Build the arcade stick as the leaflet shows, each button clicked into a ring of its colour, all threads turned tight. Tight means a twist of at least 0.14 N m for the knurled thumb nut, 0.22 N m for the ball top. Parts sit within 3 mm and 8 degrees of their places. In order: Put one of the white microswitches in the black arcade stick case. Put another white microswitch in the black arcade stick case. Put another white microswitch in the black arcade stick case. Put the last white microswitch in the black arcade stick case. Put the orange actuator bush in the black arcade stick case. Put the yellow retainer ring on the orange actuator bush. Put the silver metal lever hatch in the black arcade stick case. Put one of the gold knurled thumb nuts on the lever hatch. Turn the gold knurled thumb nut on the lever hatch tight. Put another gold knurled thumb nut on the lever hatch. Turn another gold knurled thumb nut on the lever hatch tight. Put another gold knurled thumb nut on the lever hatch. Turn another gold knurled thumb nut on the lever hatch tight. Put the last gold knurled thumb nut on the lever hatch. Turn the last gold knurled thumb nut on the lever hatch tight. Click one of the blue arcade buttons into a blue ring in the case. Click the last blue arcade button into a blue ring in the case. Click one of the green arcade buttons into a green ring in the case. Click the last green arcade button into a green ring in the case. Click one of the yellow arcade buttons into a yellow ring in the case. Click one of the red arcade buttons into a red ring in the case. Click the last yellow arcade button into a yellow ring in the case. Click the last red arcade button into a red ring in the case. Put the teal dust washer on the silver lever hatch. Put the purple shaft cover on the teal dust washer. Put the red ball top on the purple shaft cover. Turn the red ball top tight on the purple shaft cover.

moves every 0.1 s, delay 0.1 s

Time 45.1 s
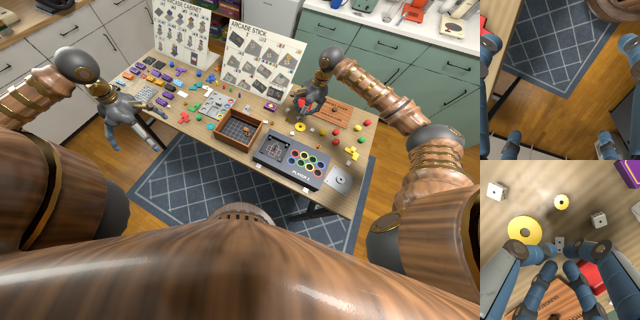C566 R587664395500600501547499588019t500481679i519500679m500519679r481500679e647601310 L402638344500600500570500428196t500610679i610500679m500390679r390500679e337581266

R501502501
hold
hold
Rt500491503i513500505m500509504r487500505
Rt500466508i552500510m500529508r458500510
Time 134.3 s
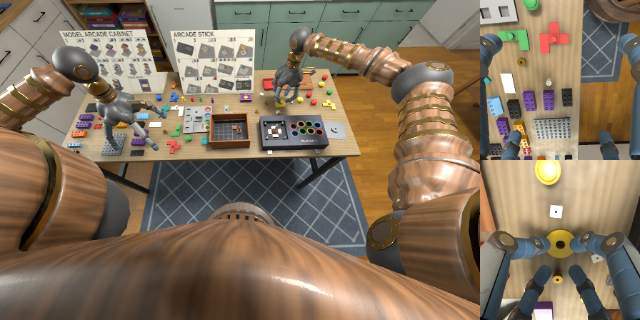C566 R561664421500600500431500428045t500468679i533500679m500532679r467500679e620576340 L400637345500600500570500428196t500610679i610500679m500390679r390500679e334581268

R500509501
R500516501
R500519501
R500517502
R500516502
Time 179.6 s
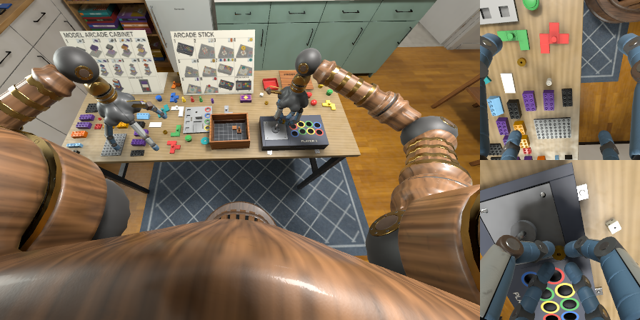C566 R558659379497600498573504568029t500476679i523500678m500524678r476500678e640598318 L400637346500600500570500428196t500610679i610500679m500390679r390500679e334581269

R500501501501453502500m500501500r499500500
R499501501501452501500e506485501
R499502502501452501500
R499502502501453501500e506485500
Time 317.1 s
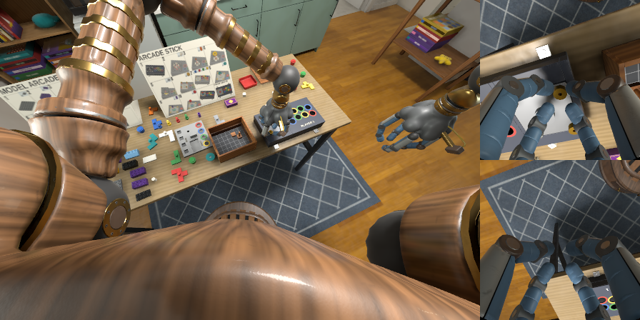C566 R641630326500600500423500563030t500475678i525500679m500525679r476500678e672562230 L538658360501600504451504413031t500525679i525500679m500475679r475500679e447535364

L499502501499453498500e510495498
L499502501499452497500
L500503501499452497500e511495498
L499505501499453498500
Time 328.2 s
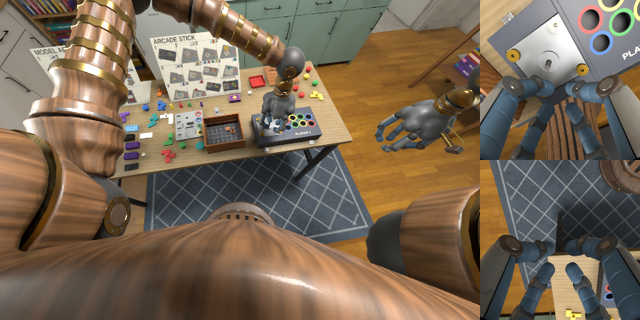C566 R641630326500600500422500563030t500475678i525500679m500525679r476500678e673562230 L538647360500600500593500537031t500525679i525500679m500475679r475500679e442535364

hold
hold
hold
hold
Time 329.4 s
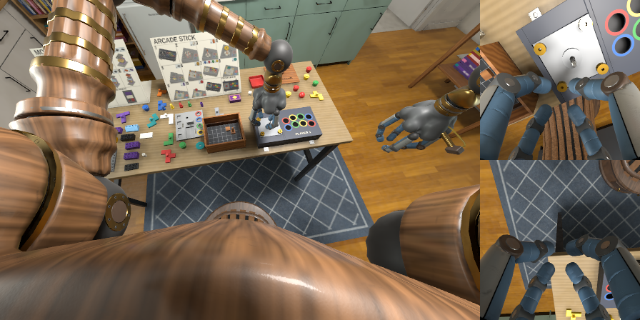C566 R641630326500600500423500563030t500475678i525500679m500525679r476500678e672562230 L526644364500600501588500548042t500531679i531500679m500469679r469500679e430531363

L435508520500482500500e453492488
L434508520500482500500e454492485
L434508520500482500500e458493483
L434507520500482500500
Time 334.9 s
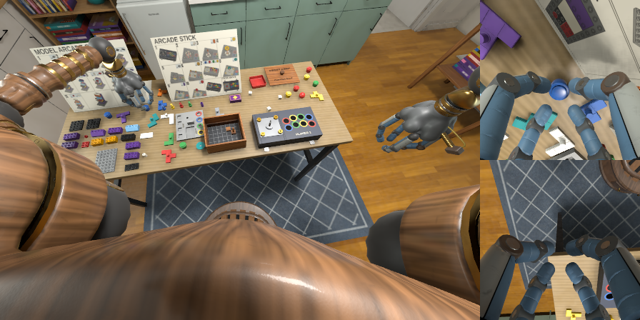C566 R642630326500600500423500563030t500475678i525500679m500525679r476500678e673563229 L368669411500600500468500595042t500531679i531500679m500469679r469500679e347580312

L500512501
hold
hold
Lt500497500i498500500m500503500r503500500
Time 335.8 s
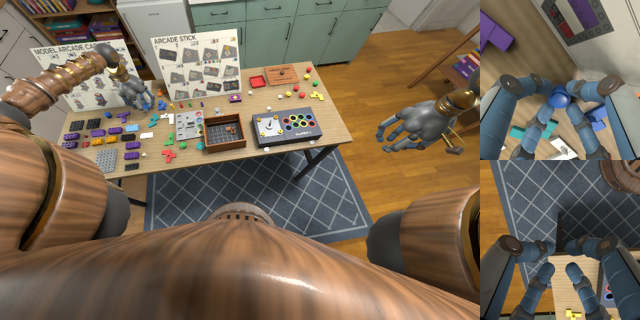C566 R642630326500600500423500563030t500475678i525500679m500525679r476500678e673563229 L368673411500600500468500595031t500525679i527500679m500475680r474500679e348582312

Lt500497498i497500498m500506497r503500498
Lt500494497i493500496m500510495r507500496
Lt500491495i489500493m500514493r511500493
Lt500493497i491500496m500511495r508500496
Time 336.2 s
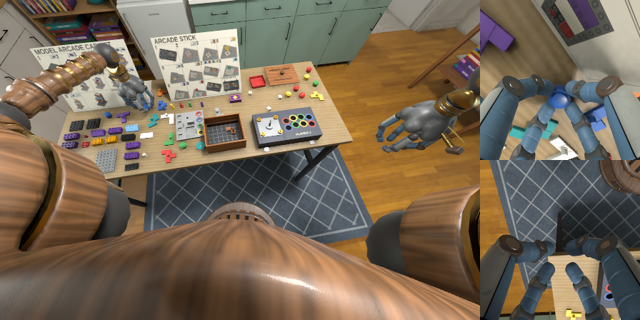C566 R642630326500600500423500563030t500475678i525500679m500525679r476500678e673563229 L368673411500600500468500595029t500524679i525500679m500476679r476500679e348582313

Lt500494497i494500497m500509496r506500497
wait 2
L500491501e496487498
L502480501e495481498
L510475499e495480498
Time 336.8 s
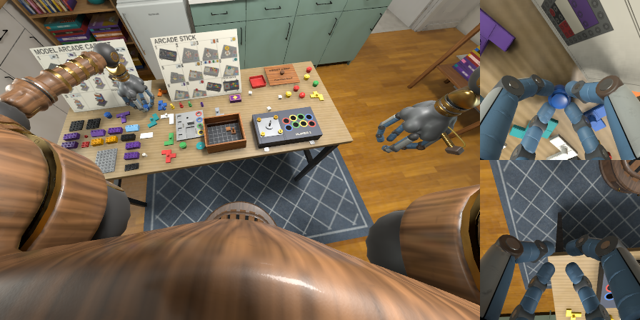C566 R642630326500600500423500563030t500475678i525500679m500525679r476500678e673562229 L368669411500600500468500595029t500524679i525500678m500476679r477500678e347578312

L520478497e496483498
L530486495e498487500
L539494493499501499500e500493501
L549497491e502495504
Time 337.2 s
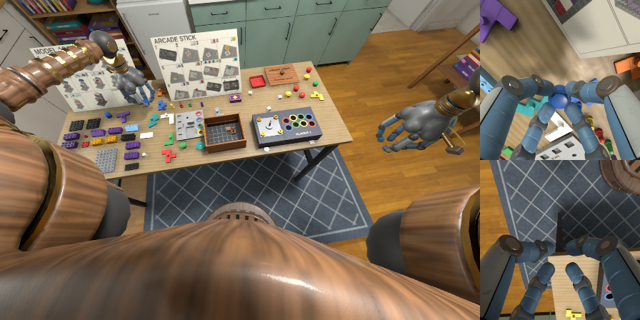C566 R642630326500600500423500563030t500475678i525500679m500525679r476500678e673562229 L376661409499600500468500595029t500524679i525500678m500476679r477500678e346574312

L556497489500501500500e505493510
L561497488500502500500i493500497e507495512
L563496487t500493497i491500496m500511495r507500497e511497517
L563497487499501499500t500494497i493500497m500509496r506500498e515497522
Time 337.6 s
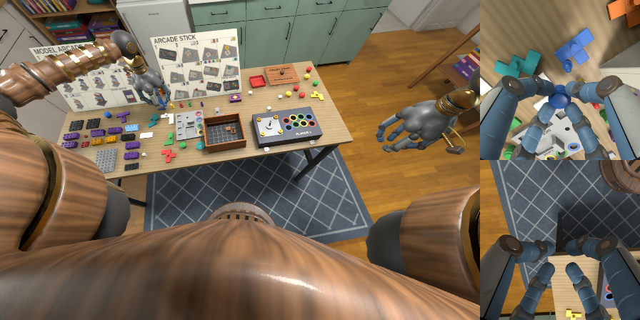C566 R642630326500600500423500563030t500475678i525500679m500525679r476500678e673562229 L404658403499600501471499596028t500524679i525500678m500476679r477500678e349574318

L562497488t500493497i491500496m501511495r507500497e517497524
L563497488499501499500t500492496i490500495m501512494r508500496e520498526
L563496487r509500495e523498528
L563496487500501499500e527499530
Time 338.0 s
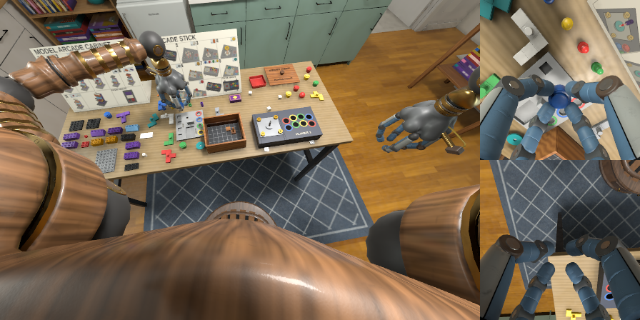C566 R642630326500600500423500563030t500475678i525500679m500525679r476500678e673563229 L432656397499600500472500596028t500524679i525500678m500476679r477500678e358574328

L563496488500501499500e529498531
L563496488499501499500e534499533
L563496488499501499500i491500496m500511495r507500497e539499534
L563496487500502499500i490500495m500512494r508500496e542499533
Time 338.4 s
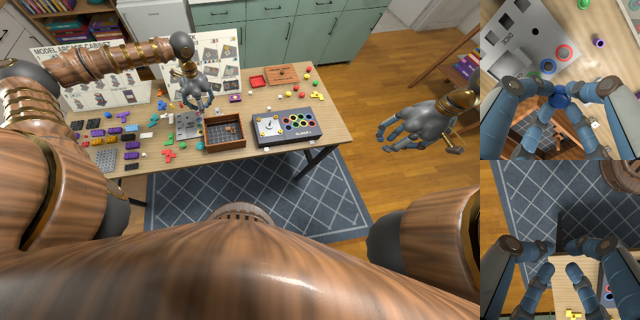C566 R642630326500600500423500563030t500475678i525500679m500525679r476500678e673562229 L460653391500600500473500596028t500524679i525500678m500476679r477500678e371574342

L563497487e546497533
L563496487t500493496i492500496m500510495r506500497e550497532
L563495488t500494497i493500497m500509496r505500498e553498530
L563496488499501499500t500493496i492500496m501510495r507500497e557498528
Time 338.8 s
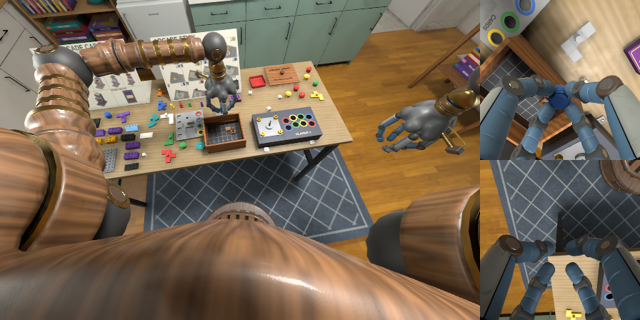C566 R641630326500600500423500563030t500475678i525500679m500525679r476500678e673562229 L484651386500600500474500597028t500524679i525500678m500476679r477500678e385574351

L563497487499502499500t500492496i491500495m501512494r508500496e559499525
L562496487t500494497i494500497m501509496r505500497e561496522
L562496487
L563495488501501500500r505500498
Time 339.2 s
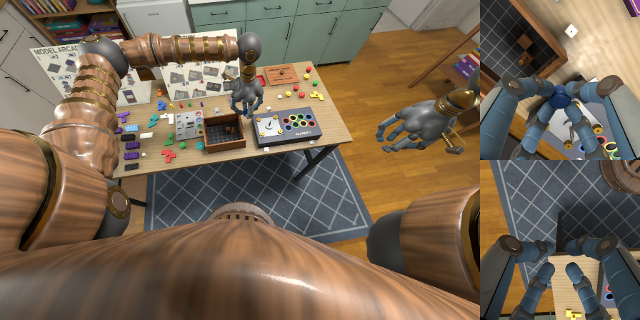C566 R641630326500600500423500563030t500475678i525500679m500525679r476500678e673562229 L516648379500600499476500597028t500524678i525500678m500476679r476500678e415573363

L563496488i493500497e566497511
R499501501 L561496488500501499500e565495507
L558497488500501499500e562495503
L550498490500501499500t500493497i492500497m500511495r507500497e557497500
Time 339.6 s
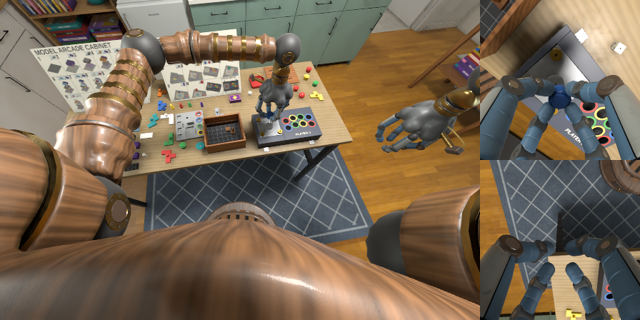C566 R641630326500600500423500563030t500475678i525500679m500525679r476500678e672562229 L543646373499600500477500597028t500524678i525500678m500476679r476500678e441573367

L542502492501501499500t500492496i491500496m500512494r508500496e549497498
L530514495501501499500i490500495r509500496
L520524497
L510528499r508500496
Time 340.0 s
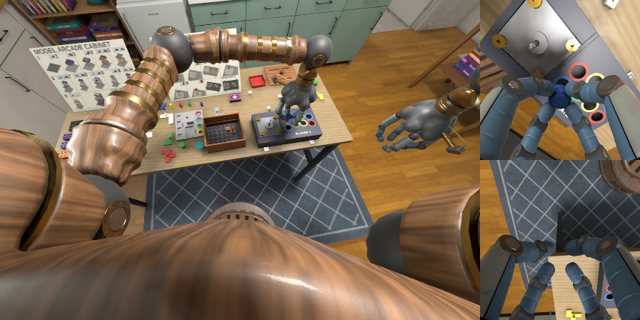C566 R641629326500600500423500563030t500475678i525500679m500525679r476500678e672562230 L560648370499600500479500598028t500524678i525500678m500476679r477500678e455574366

L502524500m501512494
L498515501t500493497i492500497m501511495r507500497
Lt500494497i494500497m501509496r505500498
L499502501
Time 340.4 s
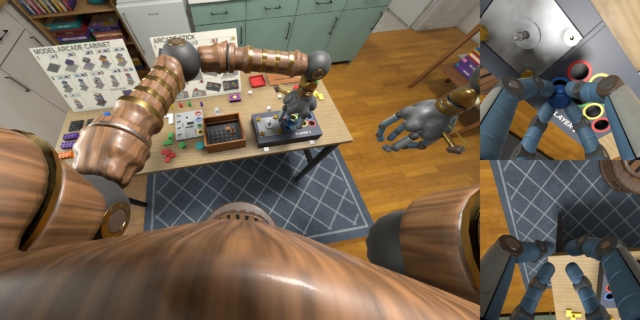C566 R641629326500600500423500563030t500475678i525500679m500525679r476500678e672562229 L562656369500600500479500598028t500524678i525500678m500476679r477500678e456578365

hold
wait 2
L499501501
L499500501
hold
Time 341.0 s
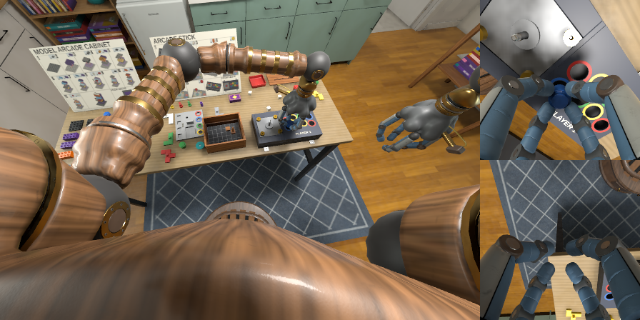C566 R641629326500600500423500563030t500475678i525500679m500525679r476500678e672562229 L562656369500600500479500598028t500524678i525500678m500476679r476500678e456578365

hold
hold
L499507501
L499512501499500500500e509501498
L499515501
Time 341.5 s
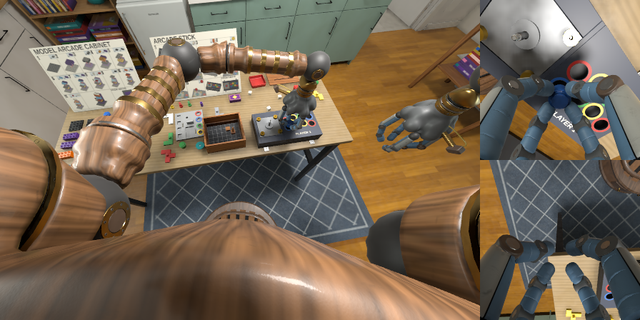C566 R641629326500600500423500563030t500475678i525500679m500525679r476500678e672562229 L562656369500600500479500598028t500524678i525500678m500476679r476500678e456579365

L499514501
L499509500
L499503501
hold
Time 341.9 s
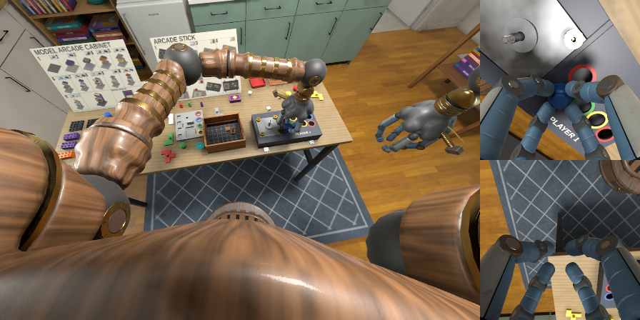C566 R641630326500600500423500563030t500475678i525500679m500525679r476500678e672562229 L562662369500600500479500598028t500524678i525500678m500476679r476500678e456581364

hold
Lt500497499i497500499m500505498r502500499
Lt500501500i499500500m500501500r501500500
L499501501i501500500m500499500r499500500
Lt500501500i502500500m500498500r498500500
Lt500502499i502500499m500498499r498500499
Lt500503500i503500500m500497500r497500500
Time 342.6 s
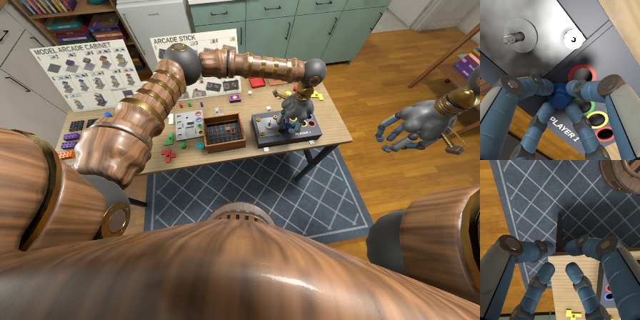C566 R641630326500600500423500563030t500475678i525500679m500525679r476500678e672562229 L562662369500600500479500598032t500526679i526500678m500475679r475500679e456581365

Lt500504500i503500500m500497500r496500500
Lm500496500
Lm500497500r497500500
Lt500501500i501500501
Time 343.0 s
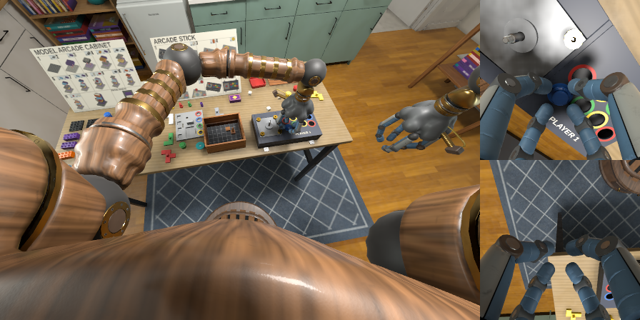C566 R641630326500600500423500563030t500475678i525500679m500525679r476500678e672562229 L562662369500600500479500598040t500530679i530500678m500471679r471500678e456581365

hold
L499501501
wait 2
L499498501
L499494501
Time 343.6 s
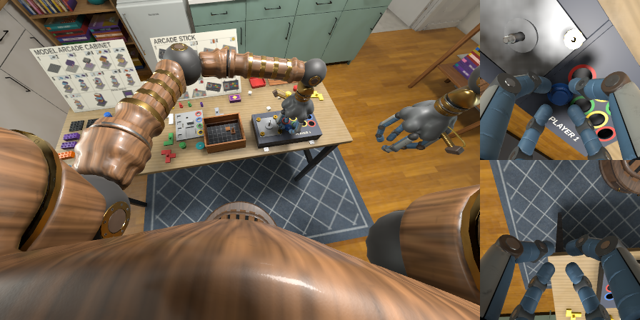C566 R641630326500600500423500563030t500475678i525500679m500525679r476500678e672562229 L562661369500600500479500598042t500531679i531500679m500470679r470500678e456581365

L500492501t500495500i494500500m500506500r504500500
L500492501t500489500i489500500m500511500r510500500
L499494501t500488500i487500500m500513500r511500501
Lt500488500i487500499m500513499r512500500
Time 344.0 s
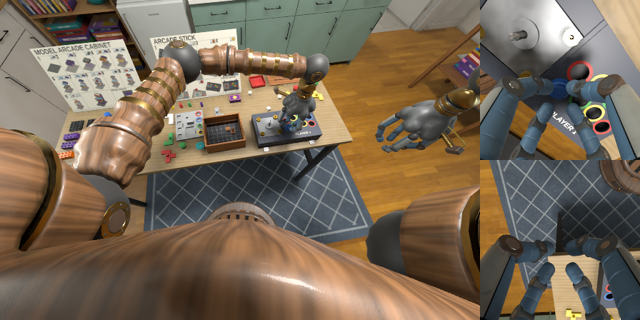C566 R641630326500600500423500563030t500475678i525500679m500525679r476500678e672562229 L562657369500600500479500598024t500521679i522500680m500478680r477500679e456579365

L499501501t500495500i493500499m500506499r511500500
Lt500495500i494500499m500506499r506500499
Lt500499499i498500499m500502499r502500499
L499501501t500496498i494500497m500506497r505500497
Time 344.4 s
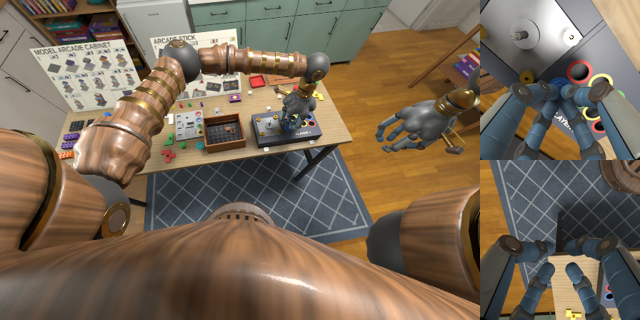C566 R641630326500600500423500563030t500475678i525500679m500525679r476500678e672562229 L562657369500600500479500598009t500514679i514500679m500486679r486500679e456579365

Lt500498500i498500500m500502500r502500500
Lt500499500i498500499m500502499r502500499
Lt500499500i498500499m500502499r503500499
L499504501t500499500i500500501m500501500r501500500
L499509501t500497499i497500499m500503499r503500499
L499512501
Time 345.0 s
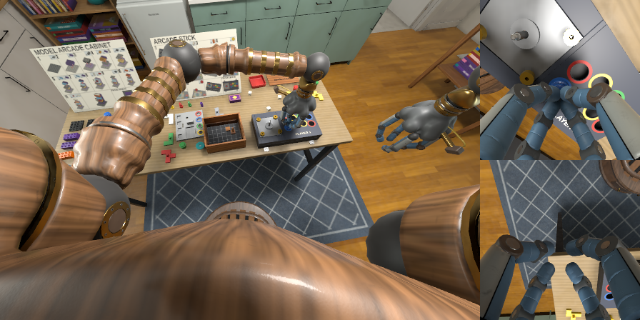C566 R641630326500600500423500563030t500475678i525500679m500525679r476500678e672562229 L562657369500600500479500598006t500513679i513500679m500487678r487500679e456580365

L499512501t500494497i492500496m500508496r508500496
L499511501t500500501i500500501m500500501r500500501e509499499
L498514501t500500501
L498516501
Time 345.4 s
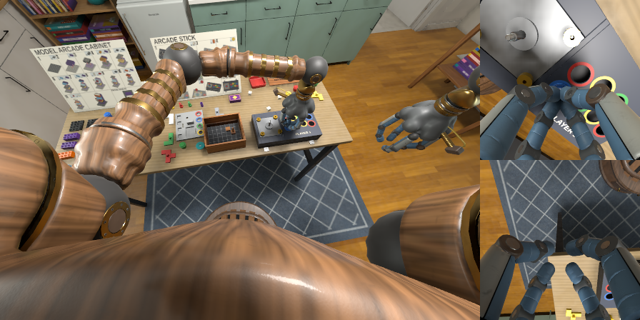C566 R641630326500600501423500563030t500475678i525500679m500525679r476500678e672562230 L562660370500600500479500598004t500512679i511500678m500489678r489500678e457580365

Li502499501
L498512501m500498501r498500501
L498506501t500500499
L498500501i502499502r498500502
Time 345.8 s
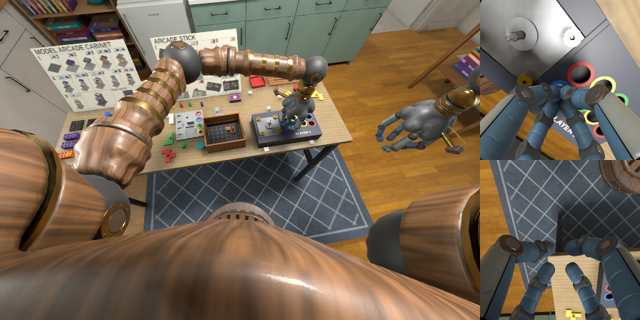C566 R641630327500600500423500563030t500475678i525500679m500525679r476500678e672562230 L562659370500600500479500598005t500513680i511500678m500489678r489500678e457580365

L499495501r498500502
L499493500
Lt500499500i499500499m500501500r501500499
L499500501
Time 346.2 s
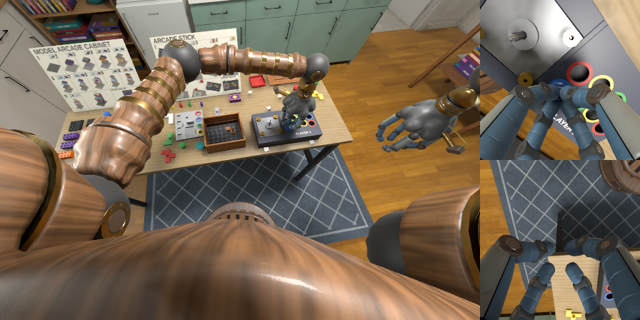C566 R641629326500600500423500563030t500475678i525500679m500525679r476500678e672562229 L562657369500600500479500598007t500513679i514500680m500487679r486500680e456579365

hold
hold
L498490501
L494478501t500502500i502500500m500498500r498500500
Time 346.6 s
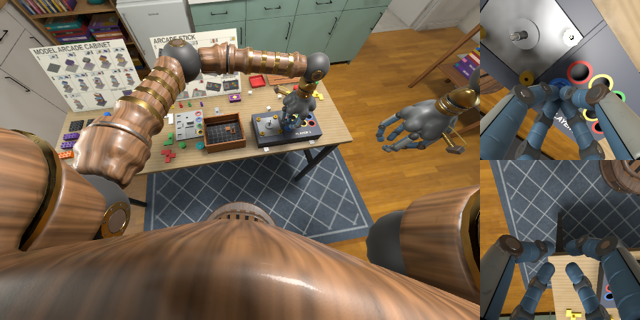C566 R641629326500600500423500563030t500475678i525500679m500525679r476500678e672562229 L562656369500600500479500598006t500513679i513500679m500487679r487500679e456578365

L482475503500499500500t500508500i507500500m500493500r493500500e490483503
L468480505500497500500t500513500i513500500m500487500r487500500e477484504
L452491508500495500500t500516500i516500500m500484500r484500500e462493503
L442502509499495500500e453499501
